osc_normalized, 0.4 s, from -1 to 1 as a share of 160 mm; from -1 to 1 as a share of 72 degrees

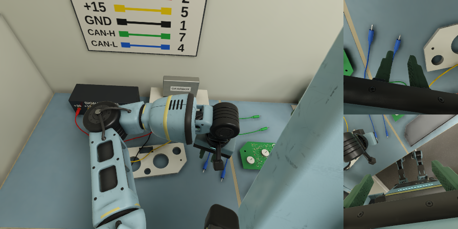R 364 28 439, 0 0 -100, 0 -100 0, 110. L 418 181 94, 1 0 -100, -2 100 0, 28. Base. Camera 118 225 662, 58 18 -79, 36 -93 5

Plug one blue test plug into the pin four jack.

[0.000, 0.000, 0.000, 0.000, 0.000, 0.000, -1.00, -0.029, -0.051, 0.000, 0.002, -0.002, -0.094, 0.48, 0.000, 0.000, 0.000]
